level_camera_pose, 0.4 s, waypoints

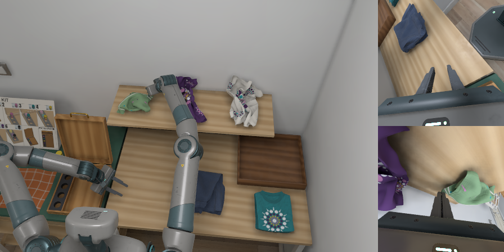R -204 1243 1277, -38 75 55, -86 -7 -50, 1. L -350 1507 863, 48 87 12, -49 38 -78, 40. Base. Camera 1637, -1 76 64, 100 1 0
R449811569462575555414493450001 L413877466548587512451538422040 B500500500

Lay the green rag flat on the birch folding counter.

R451778552464573558422511438001 L412877466548587512451538422040
